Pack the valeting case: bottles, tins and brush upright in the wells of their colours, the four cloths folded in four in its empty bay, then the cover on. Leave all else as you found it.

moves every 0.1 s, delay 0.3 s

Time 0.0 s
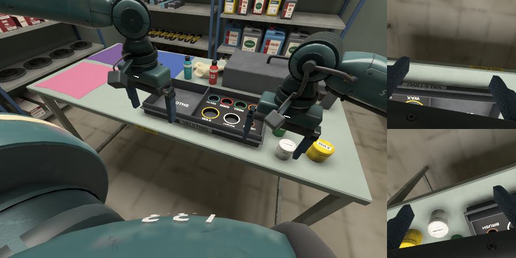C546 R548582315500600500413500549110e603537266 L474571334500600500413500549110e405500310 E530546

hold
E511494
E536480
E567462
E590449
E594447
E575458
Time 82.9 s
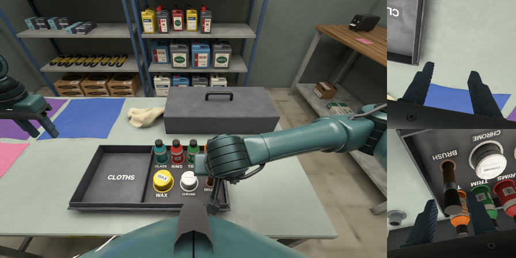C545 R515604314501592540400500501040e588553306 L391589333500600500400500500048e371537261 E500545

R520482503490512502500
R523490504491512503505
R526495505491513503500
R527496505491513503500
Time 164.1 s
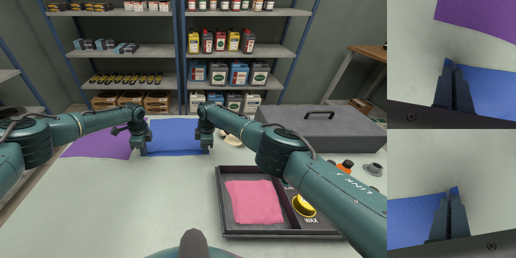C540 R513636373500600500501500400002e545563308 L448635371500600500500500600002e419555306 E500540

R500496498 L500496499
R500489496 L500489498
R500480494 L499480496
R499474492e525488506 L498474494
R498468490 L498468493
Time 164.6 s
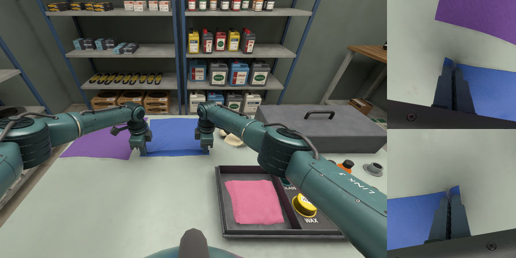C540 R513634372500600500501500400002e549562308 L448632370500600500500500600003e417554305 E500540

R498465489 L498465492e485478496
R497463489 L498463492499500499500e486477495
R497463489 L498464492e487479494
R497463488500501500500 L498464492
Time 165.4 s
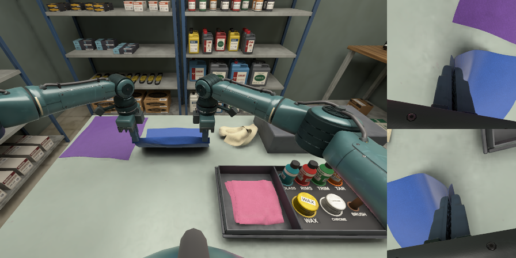C540 R511605363500600501500501400002e565550311 L446603363500600500500500600003e405538301 E500540

R496465486500503500500 L496464492499502500500
R496465486500503500500 L496464492499503500500e495482494
R495465485499503500500 L496465492500503500500e495480493
R494468482499503500500 L495468492500504500500e494486493
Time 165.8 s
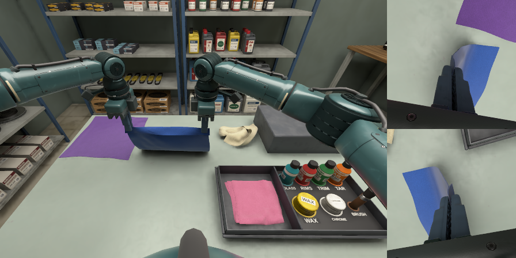C540 R510589357500600500496500400002e568544312 L444588360500600500503500600003e401531298 E500540

R493472479500505500500e503484499 L494472493500505500500e495489494
R493480478500509500500e506483498 L495480498500509500500
R493487476500513500500e506485498 L498486503499513500500
R492490475499514500500e505490498 L499490506499514501500
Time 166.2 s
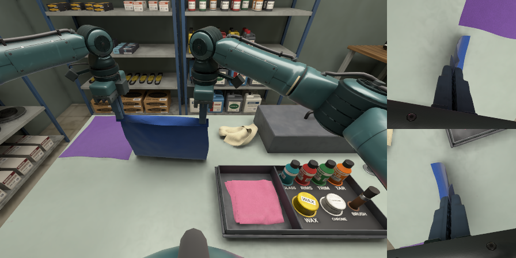C540 R507575350500600500490500400002e569537311 L442573357501600500510500600003e399524295 E500540

R491491474499514500500e503488498 L499491506500514501500
R489491473499514500500e502483497 L499491505501514500500
R488492473500514500500e499486498 L500491503500514500500
R487492474500514500500e497492499 L501493503500514500500
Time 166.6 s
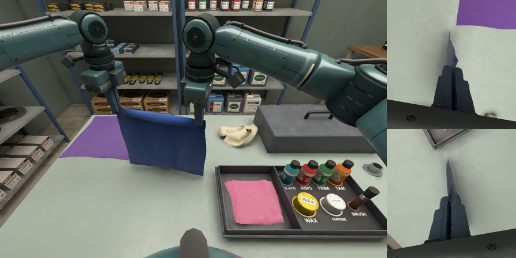C540 R504570339500600500471500404002e571531311 L441568358500600499530501596003e401522296 E500540

R487493475499515501500e494494500 L501494503500514500500
R486495475499515501500 L502495503500514500500
R485495475500514500500 L503495503500514500500
R485496477500514500500 L503496503500514500500
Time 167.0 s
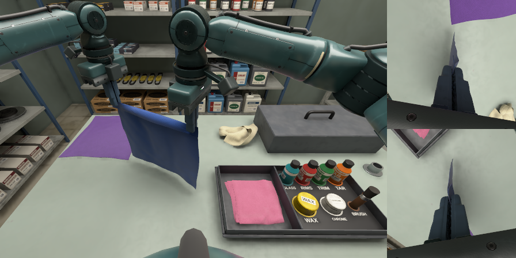C540 R498566328500600500451500413002e570526310 L442565360500600500549500587003e402521297 E500540

R484497479499514500500 L504497503500514500500
R484498480499514500500 L506498504500514500500
R484499481500515500500 L507499505500514501500
R484500483500515500500 L508500504500514501500
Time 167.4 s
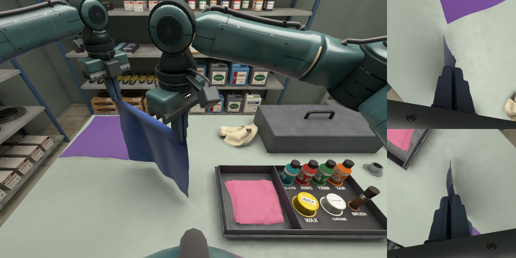C540 R492565318500600500434500425002e565524310 L443563361500600500566500575003e404521298 E500540

R483500484500514500500 L508500504500515500500
R482500485500514500500 L508500503500514500500
R482500485499514500500 L509500503500514500500
R482501486499514501500 L510500502500514500500
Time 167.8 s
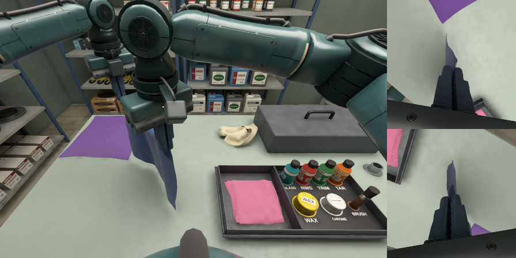C540 R484564310501600500419501441002e558522310 L446563363500600500581500558003e408521300 E500540

R482501487500514501500 L510501501500514500500
R481501488500514500500e482492496 L510502501500514500500
R480501488500514500500 L510502500500514500500
R480502490500514500500 L511501499500514500500e505499502
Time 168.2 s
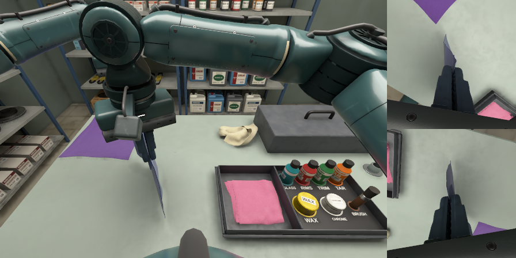C540 R477564304500600500408500460002e551520309 L450563363500600500592500540003e410522302 E500540

R480502490500514500500 L511501498500514500500e505497502
R481502491500514500500 L511501498500514500500
R482501493500512500500 L510501498500513500500
R485501495499510501500 L508501498500510500500
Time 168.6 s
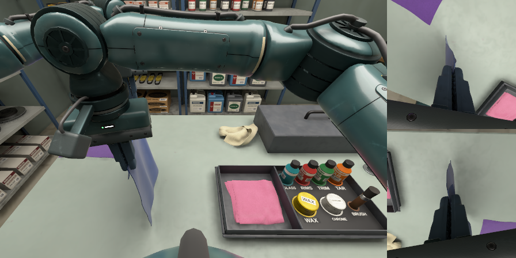C540 R468565299501600500402501480002e542518307 L455563363500600500598500520003e413522303 E500540

R489501496499508501500 L507501498500508500500
R492501497500506500500 L505501498500506500500
R495500498500504500500 L503500499
R498500499 L501500500501501499500
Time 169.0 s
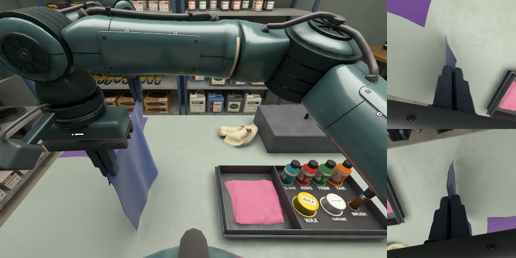C540 R461566297500600499400500496002e536517305 L459564362500600500600500504003e414522303 E500540

hold
L500500500500501500500
hold
hold
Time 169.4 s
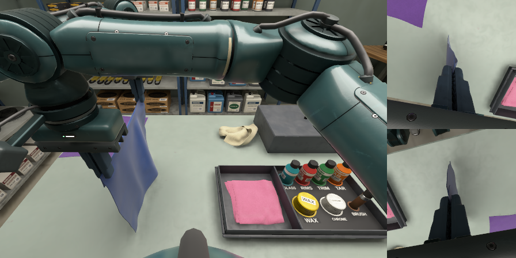C540 R460566296500600500400500500002e534517305 L460564362501600500600499501003e414522303 E500540

hold
hold
hold
hold
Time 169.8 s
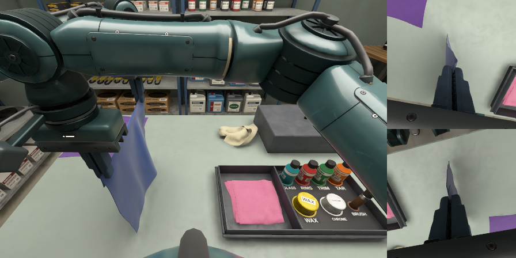C540 R460566296500600500400500500002e534517305 L460564362500600500600500500003e414522303 E500540

hold
hold
hold
hold
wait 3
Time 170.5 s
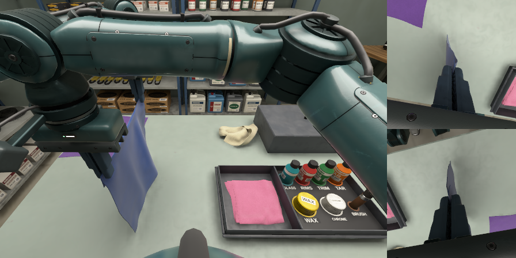C540 R460566296500600500400500500002e534517305 L460564362500600500600500500003e414522303 E500540

R504503500 L504503500
R509506499 L510507500
R515510499500500500500 L516511500
R519513500 L519514500
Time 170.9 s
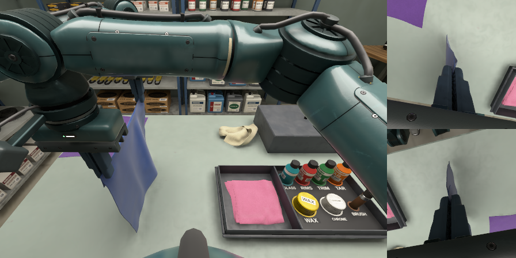C540 R461566297500600500400500500002e535517305 L460564362500600500600500500003e414523304 E500540

R521515500 L520516500
R521517500500500500500 L521517501
R522519500 L521518501e514504505
R522519500 L522520500
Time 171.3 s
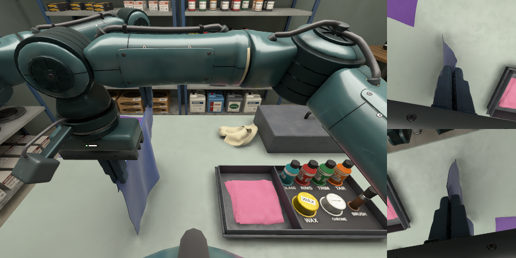C540 R468572296500600500400500499002e542520308 L468570361500600500600500500003e419525306 E500540

R521519500 L522519500
R521520499e520506503 L521520500
R521520500 L521520501
R521520500 L521520501
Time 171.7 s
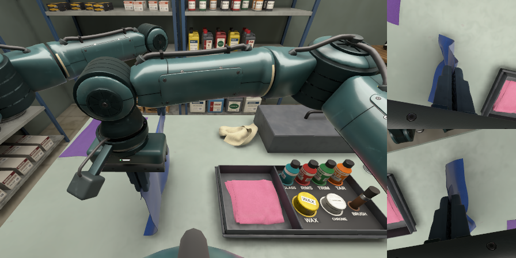C540 R478580296500600500400500499002e551524310 L477578362500600500600500500003e425528308 E500540

R521520500 L521520500
R521520500 L521520500501500500500
R521520500 L521520500
R521520500 L521520500
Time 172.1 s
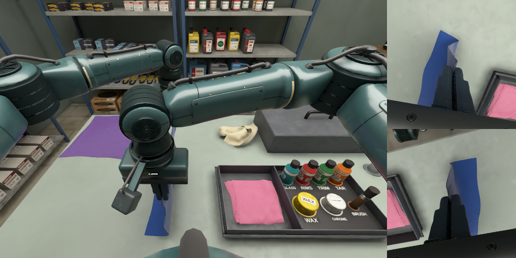C540 R487589297500600500400500499002e560528311 L486587362500600499600500501003e432533310 E500540

R521520500 L521520500
R521520500 L520520500
R521519500 L521520500
R520519500 L521519500e523508500
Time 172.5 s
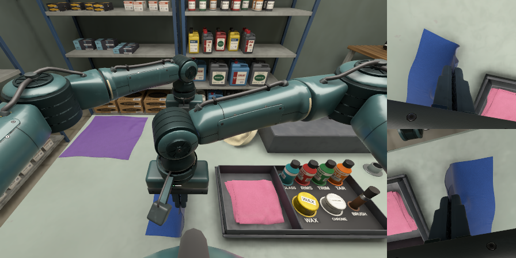C540 R496598297500600500400500499002e569532311 L496596362500600500600500501003e440538311 E500540

R519518500 L519518500
R516516500 L516515501
R512511500 L512511500
R508507500 L508508500
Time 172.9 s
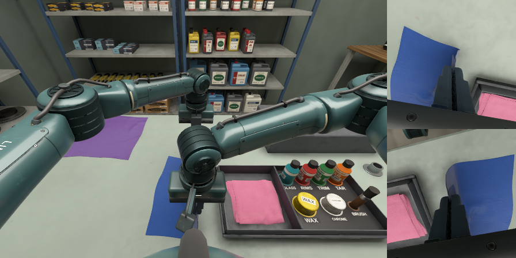C540 R505606297500600500400500499002e577537310 L504604362500600500600500501003e450542311 E500540

hold
R501501500
hold
hold
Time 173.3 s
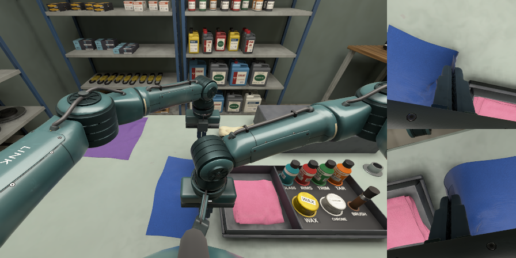C540 R508610297500600500400500499002e581539309 L508608362500600500600500501003e454544311 E500540

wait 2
R500505499500501500500 L503504499500501500500
R499510498500502500500 L505509498500502500500
R498512497500502500500 L504512497500503500500
R495512497500502501500 L500513497500503500500
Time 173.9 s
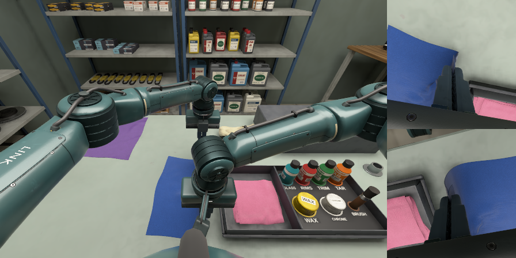C540 R509610297500600500400500499002e581539309 L508608362500600500600500501003e454545311 E500540

R489513499500502501500e488506503 L495513498500502500500
R485514500500502500500 L489514500500502500500
R483514501 L485515501
R482514501500501500500 L484514501500501500500
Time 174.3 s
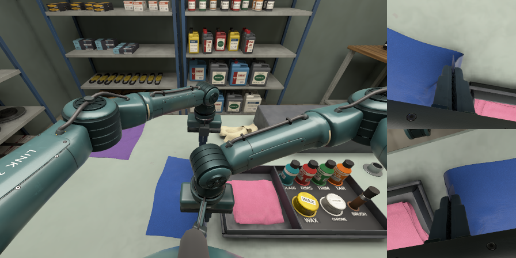C540 R507615296500600500400500503002e578542310 L509613361500600500600500497003e454548310 E500540

R482514501500502500500 L485514501500501500500
R482514501 L485514500500502500500
R482514501500501501500 L484515501e489503500
R481514501500501501500 L485514501500502500500
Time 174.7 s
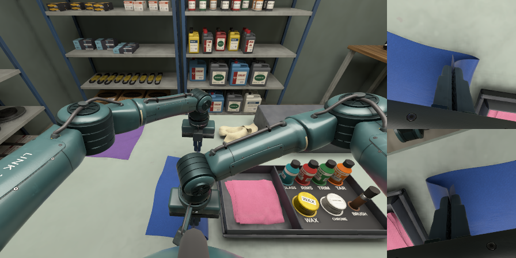C540 R500621296500600500400500505002e569546311 L503619361500600500600500495003e449551311 E500540

R482514501500502500500 L485514501
R482514501 L485514500500501500500
R482514501500501500500 L484514501500501500500
R482513501 L486513501500502500500
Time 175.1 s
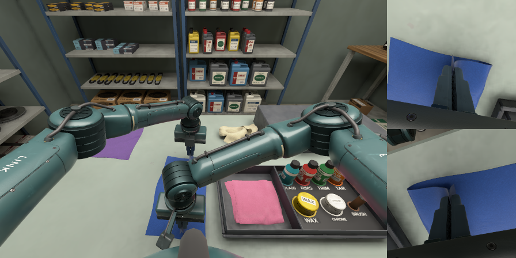C540 R492628296500600500400500507002e561552311 L496626361500600500600500493003e444553310 E500540

R485511501500501501500 L488511501
R489509501 L490509500
R492507500500501500500 L492507500
R493504500 L493505500
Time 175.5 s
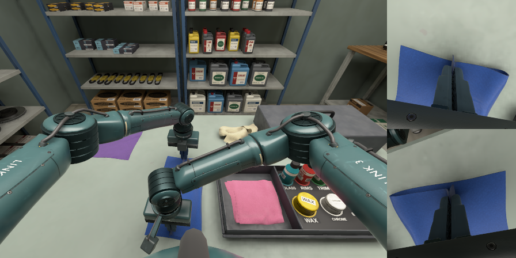C540 R484633297500600500400500508002e554556310 L490632362500600500600500491003e440556310 E500540

R496502500
hold
hold
R500502500 L499502500
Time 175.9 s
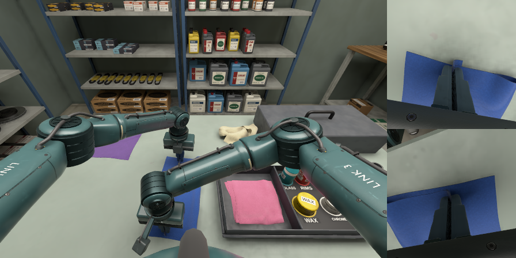C540 R481636297500600500400500509002e551558310 L487634362500600500600500491003e438557309 E500540

R499502500500500500510 L499502500500500500510
R498502500500500500508 L498502500500500500508
R497502501500500500512 L496502500500500500513
R496502501 L496502501
R495502501500500500515 L495502501499500501513
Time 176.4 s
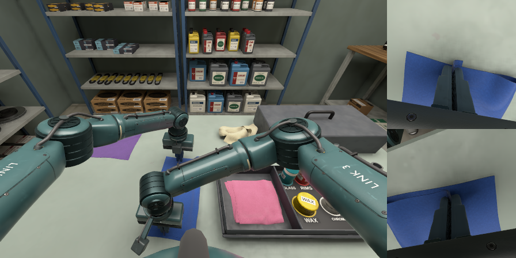C540 R480636297500600500400500509010e550558310 L486634362500600500600500491010e437557309 E500540

R496502500 L495502500
R497502500500500500508 L496502500500500500508
R496502500e496498500 L495502501
R496502501500500500508 L496502500500500500508
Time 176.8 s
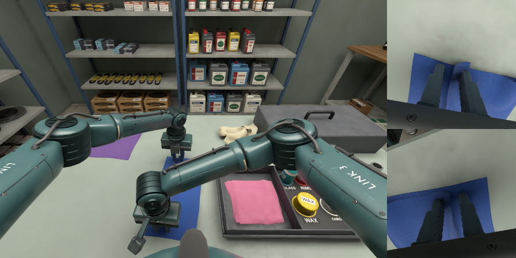C540 R478636297500600500400500509026e548558310 L485634362500600500600500491026e436557309 E500540

R496502501 L495502500
R496502501500500501508 L495502500500500500508
R495502501500500501500 L495502501
R496502500 L496502501
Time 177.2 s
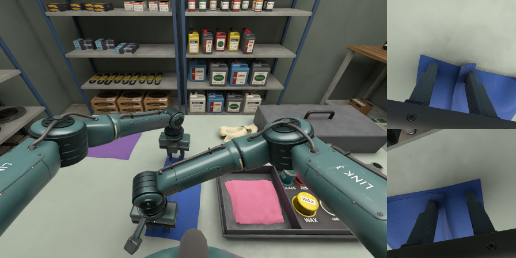C540 R476636297501600500400500509042e546558309 L483634362500600500600500491042e434557309 E500540

hold
R499501500
R500499500 L499499500
R500496501 L499496500
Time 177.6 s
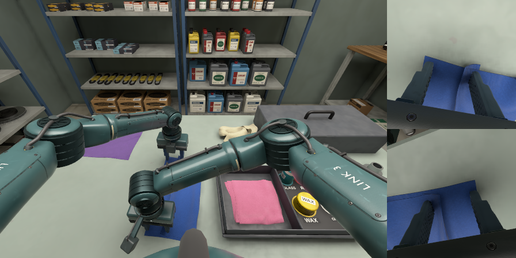C540 R474636297500600500400500509050e545558309 L481634363501600500600499491050e433557309 E500540

R500490501 L500490500500500501500
R500486500 L501486500
R500486499 L500485500
R500488500 L499488500e498490502
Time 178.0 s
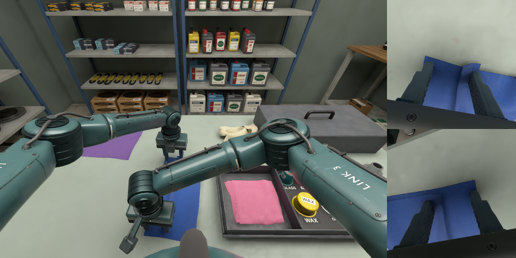C540 R474634297500600500400500509050e545557309 L480633362500600500600500491050e432555309 E500540

R501493500 L500493500
hold
hold
hold
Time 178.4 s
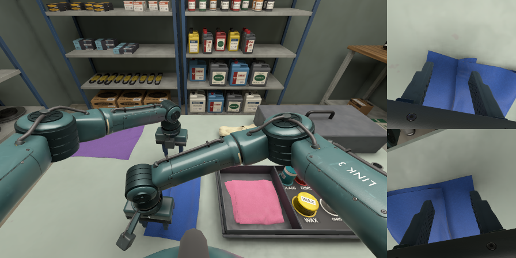C540 R474629297500600500400500509050e546554310 L480627362500600500600500491050e431552309 E500540

hold
R506500500 L507500499
R513500499 L514501497
R519501499 L519501496
R522501498e518496502 L522501495
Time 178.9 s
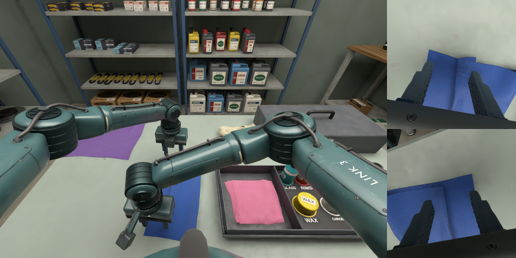C540 R476628297500600500400500509050e547554310 L482627362500600500600500491050e432552310 E500540

R524501498e521495502 L524501494
R525501498e522497501 L525501494
R525501498e522498500 L524501494
R523501498e521495500 L523500494
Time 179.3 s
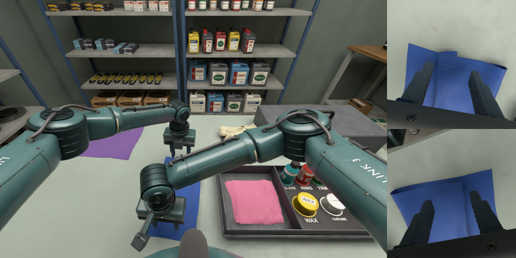C540 R485629297500600500400500509050e555553311 L491627360500600500600500491050e438553310 E500540

R519501498e516498499 L519501495
R514500499500500499500e512500499 L514501497
R507500500e506498500 L507500498
R502500500e501499500
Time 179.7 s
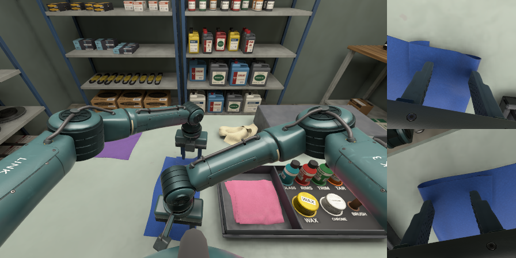C540 R494629296499600500400499509050e564552311 L500628358500600500600500491050e446553310 E500540

hold
hold
R500505499 L499505501
R499510498 L498510502
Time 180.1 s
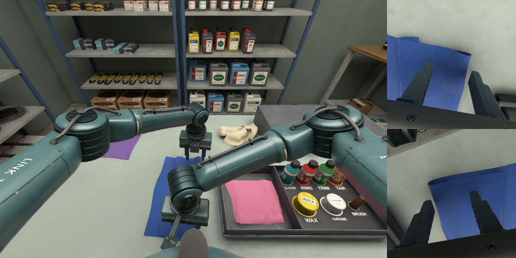C540 R496629296500600500400500509050e566551311 L502628357500600500600500491050e447554310 E500540

R499512498 L497512502500500499500
R499511498 L498511501
R499509499 L498509501
R500507500 L499507500
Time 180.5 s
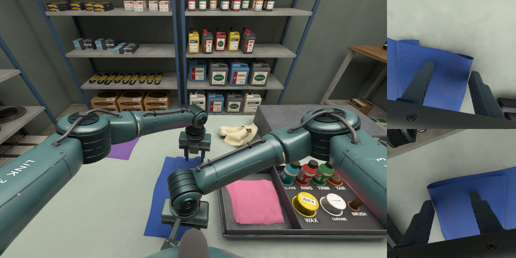C540 R496632295500600500400500509050e565554311 L501631358500600500600500491050e448556310 E500540

R500506500 L500506500
R500505500 L501505500
L500503500
L500503500
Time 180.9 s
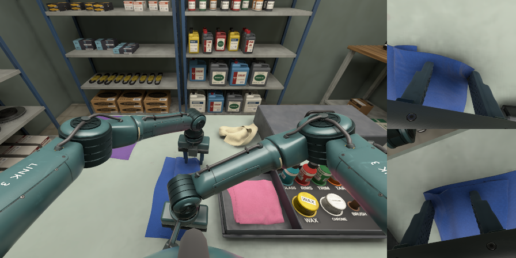C540 R496636295500600500400500509050e565556310 L501634358501600500600499491050e448558309 E500540

R500503500
hold
R500503500500500500493 L500503500500500500493
hold
R501502500500500500493
R501502500500500500493 L500502500500500500493
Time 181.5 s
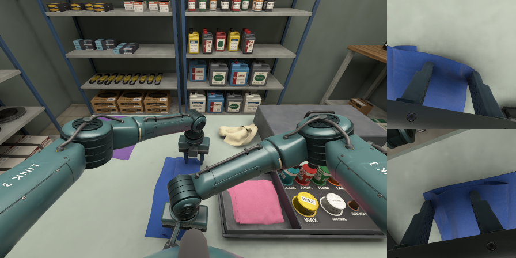C540 R496636295500600500400500509050e565556311 L501634358500600500600500491050e448558309 E500540

hold
hold
R500502500500500500493 L499503500500500500493
hold
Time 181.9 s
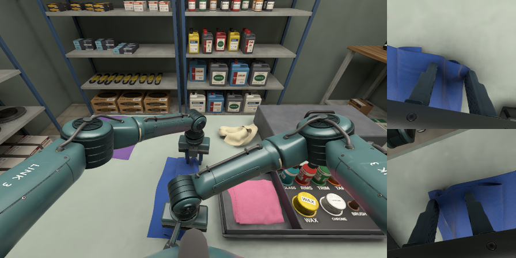C540 R496636295500600500400500509036e565556311 L501634358500600500600500491036e448558309 E500540

R501502500499500500495 L499502500500500500494
hold
hold
hold
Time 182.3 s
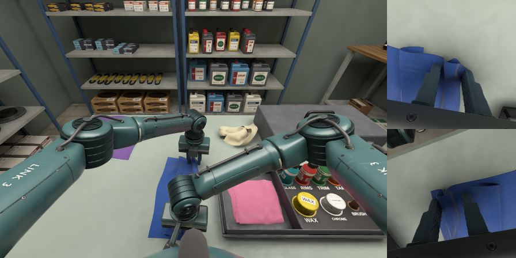C540 R496636295500600500400500509025e565556311 L501634358500600500600500491026e448558309 E500540

R500502499500500500493 L499503500500500500493
hold
R500502499500500500494 L500502500499500500494
hold
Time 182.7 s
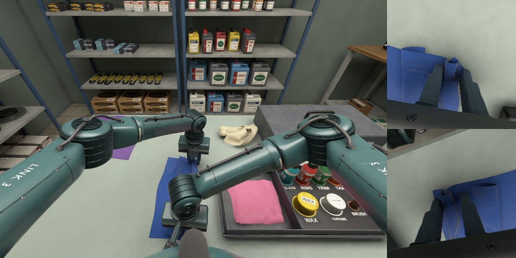C540 R496636295500600500400500509020e565556310 L501634358500600500600500491020e448558309 E500540

L500503500500500500500
hold
R501502500500500500495 L499502500500500500495
hold
